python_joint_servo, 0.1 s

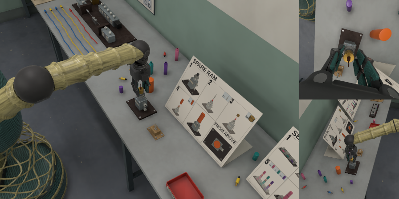R joints 134 17 43 86 137 70 113, 809 -56 135, 0 1 -100, 94 34 0, 38. Torso joints 407. Base. Camera 702 -1033 1130, 10 67 -74, 99 -15 0
arm.servo_j([2.335, 0.297, 0.756, 1.505, 2.392, 1.217, 1.968])
arm.gripper.move(0.038)
torso.move(0.407)
base.move(0.000, 0.000, 0.000)

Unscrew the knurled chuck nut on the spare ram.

arm.servo_j([2.334, 0.297, 0.756, 1.504, 2.392, 1.217, 1.968])
arm.gripper.move(0.019)
